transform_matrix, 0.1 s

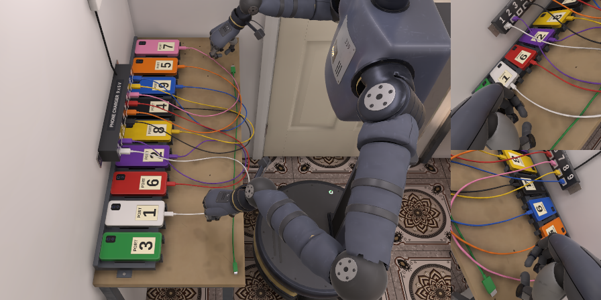R 403 -373 76, 0 -22 -98, 90 43 -9, 1, tips 18 35 106, 18 59 108, 7 44 74, -10 40 66, -21 39 59. L 408 241 73, 0 0 -100, -94 33 0, 1, tips 17 -35 107, 18 -59 108, 6 -44 74, -10 -40 66, -21 -39 60. Base. Camera 398 789 1144, 0 -58 -82, -100 0 0
right matrix: -0.438 0.899 0.002 0.403 0.877 0.428 -0.216 -0.373 -0.195 -0.093 -0.976 0.076; gripper: 0.001; thumb: 0.018 0.035 0.106; index: 0.018 0.059 0.108; middle: 0.007 0.044 0.074; ring: -0.010 0.040 0.066; little: -0.021 0.039 0.059
left matrix: -0.329 -0.944 0.000 0.408 -0.944 0.329 -0.003 0.241 0.002 -0.001 -1.000 0.073; gripper: 0.001; thumb: 0.017 -0.035 0.107; index: 0.018 -0.059 0.108; middle: 0.006 -0.044 0.074; ring: -0.010 -0.040 0.066; little: -0.021 -0.039 0.060
base: 0.000 0.000 0.000

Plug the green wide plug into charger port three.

right matrix: -0.297 0.955 0.005 0.390 0.935 0.292 -0.199 -0.375 -0.192 -0.054 -0.980 0.068; gripper: 0.002; thumb: 0.018 0.034 0.106; index: 0.018 0.060 0.108; ring: -0.010 0.041 0.066
left matrix: -0.220 -0.975 0.000 0.394 -0.975 0.220 -0.003 0.291 0.002 -0.001 -1.000 0.063; thumb: 0.018 -0.035 0.107; index: 0.018 -0.058 0.108; middle: 0.007 -0.043 0.073; ring: -0.010 -0.041 0.065
